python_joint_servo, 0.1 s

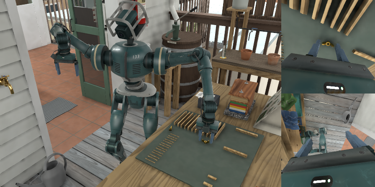R joints -10 128 33 112 -49 92 -143, 350 -300 326, 0 0 -100, 0 -100 0, 110. L joints -52 132 0 77 -39 48 155, 449 525 34, 0 0 -100, 20 98 0, 50. Torso joints 365. Base. Camera 1591 449 920, -85 -21 -47, -23 97 -3
right.servo_j([-0.176, 2.232, 0.568, 1.948, -0.847, 1.598, -2.501])
right.gripper.move(0.110)
left.servo_j([-0.904, 2.299, 0.002, 1.344, -0.674, 0.830, 2.711])
left.gripper.move(0.050)
torso.move(0.365)
base.move(0.000, 0.000, 0.000)

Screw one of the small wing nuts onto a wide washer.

left.servo_j([-0.921, 2.298, 0.007, 1.340, -0.673, 0.817, 2.709])
